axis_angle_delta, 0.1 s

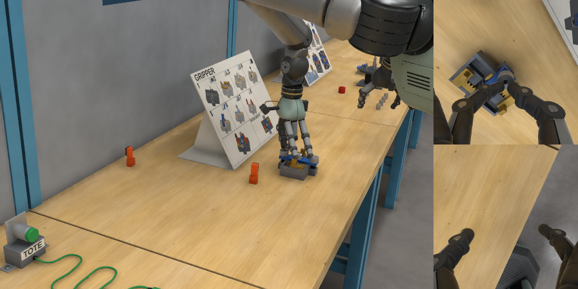R 501 -249 144, 35 -17 -92, -44 -90 0, 89, tips 0 -54 146, 23 103 129, 0 53 147, -23 102 129. L 473 125 73, 1 1 -100, 99 -15 1, 3, tips 0 11 145, 23 -101 130, 0 -9 146, -23 -101 130. Base. Camera -632 969 619, 81 -45 -37, -47 -88 4

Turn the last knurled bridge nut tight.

right position: 0.1 0.1 0.0; rotation: -0.88 0.47 0.01 0.1; gripper: 8.9; thumb: 0.0 0.0 0.0; index: 0.0 -0.1 0.0; middle: 0.0 0.0 0.0; ring: 0.0 0.0 0.0
left position: 0.0 0.4 -0.6; rotation: 0.02 0.01 -1.00 29.5; gripper: 1.0; thumb: 0.0 0.1 0.0; index: 0.0 -0.2 -0.2; middle: 0.0 -0.5 0.3; ring: 0.0 -0.2 -0.2
base: 0.0 0.0 0.0
